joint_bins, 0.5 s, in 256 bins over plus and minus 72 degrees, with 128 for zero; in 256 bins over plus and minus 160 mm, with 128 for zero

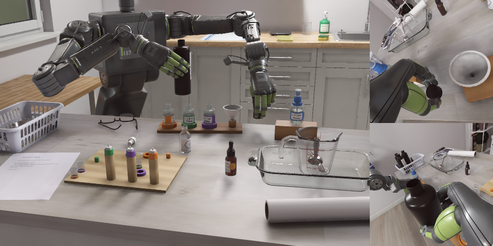R joints 62 40 -53 129 47 -67 103, 456 0 215, 7 80 -60, 100 -9 1, 49, tips 15 16 124, 22 78 125, 4 80 125, -12 76 121, -28 76 109. L joints 96 35 -109 72 90 -40 15, 649 182 59, 1 0 -100, -91 42 -1, 23, tips 15 -25 125, 24 -63 126, 6 -64 126, -10 -43 56, -22 -42 51. Torso joints 419. Base. Camera 1732 -747 512, -81 48 -32, 52 86 -3

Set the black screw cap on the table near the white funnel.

128 128 128 128 127 128 128 89 128 128 128 128 128 128 128 128 128 128 128 128 128 128 128 123 126 125 124 128 134 127 21 128 128 128 128 128 128 128 128 128 128 128 128 128 128 128 130 128 128 128
